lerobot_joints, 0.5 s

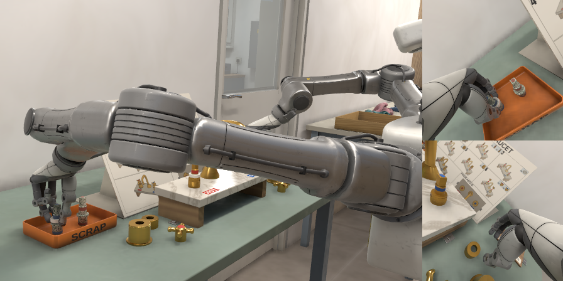R joints 92 84 -86 110 -95 47 -148, 599 -253 78, 4 1 -100, 94 34 4, 46, tips 14 20 134, 25 82 136, 7 82 135, -11 44 72. L joints 87 81 -91 84 -90 46 -155, 698 403 42, 0 0 -100, -100 0 0, 20, tips 16 -32 134, 25 -68 135, 7 -68 135, -11 -44 64. Torso joints 556. Base. Camera -112 996 428, 56 -80 -21, -81 -58 5
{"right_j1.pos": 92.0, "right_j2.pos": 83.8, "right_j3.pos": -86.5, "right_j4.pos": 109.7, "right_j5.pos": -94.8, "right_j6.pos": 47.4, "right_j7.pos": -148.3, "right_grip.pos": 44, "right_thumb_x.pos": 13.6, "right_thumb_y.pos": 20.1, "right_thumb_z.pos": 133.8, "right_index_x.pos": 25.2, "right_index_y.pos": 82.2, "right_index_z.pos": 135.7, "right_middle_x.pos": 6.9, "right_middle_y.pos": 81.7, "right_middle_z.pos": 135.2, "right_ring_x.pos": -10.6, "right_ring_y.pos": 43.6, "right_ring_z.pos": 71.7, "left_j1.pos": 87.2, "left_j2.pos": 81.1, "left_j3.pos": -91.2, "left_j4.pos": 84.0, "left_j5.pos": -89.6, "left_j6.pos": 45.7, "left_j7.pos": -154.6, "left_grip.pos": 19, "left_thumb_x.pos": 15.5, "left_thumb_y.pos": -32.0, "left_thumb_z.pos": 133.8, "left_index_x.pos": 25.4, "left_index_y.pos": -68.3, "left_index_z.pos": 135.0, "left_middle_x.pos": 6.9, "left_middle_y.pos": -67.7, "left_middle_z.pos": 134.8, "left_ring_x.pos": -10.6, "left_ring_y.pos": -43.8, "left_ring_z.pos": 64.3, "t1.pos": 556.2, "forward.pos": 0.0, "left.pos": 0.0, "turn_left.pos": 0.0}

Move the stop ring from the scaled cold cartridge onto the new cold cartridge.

{"right_j1.pos": 92.0, "right_j2.pos": 83.8, "right_j3.pos": -86.5, "right_j4.pos": 109.8, "right_j5.pos": -94.8, "right_j6.pos": 47.4, "right_j7.pos": -148.3, "right_grip.pos": 44, "right_thumb_x.pos": 13.6, "right_thumb_y.pos": 20.1, "right_thumb_z.pos": 133.9, "right_index_x.pos": 25.1, "right_index_y.pos": 82.2, "right_index_z.pos": 135.7, "right_middle_x.pos": 7.0, "right_middle_y.pos": 81.5, "right_middle_z.pos": 135.3, "right_ring_x.pos": -10.6, "right_ring_y.pos": 43.2, "right_ring_z.pos": 71.4, "left_j1.pos": 90.5, "left_j2.pos": 82.2, "left_j3.pos": -89.0, "left_j4.pos": 83.0, "left_j5.pos": -87.2, "left_j6.pos": 51.0, "left_j7.pos": -157.0, "left_grip.pos": 5, "left_thumb_x.pos": 16.1, "left_thumb_y.pos": -43.0, "left_thumb_z.pos": 131.1, "left_index_x.pos": 24.4, "left_index_y.pos": -61.9, "left_index_z.pos": 133.3, "left_middle_x.pos": 6.8, "left_middle_y.pos": -62.3, "left_middle_z.pos": 132.9, "left_ring_x.pos": -11.1, "left_ring_y.pos": -46.4, "left_ring_z.pos": 60.4, "t1.pos": 556.3, "forward.pos": -0.1, "left.pos": 0.1, "turn_left.pos": 0.0}
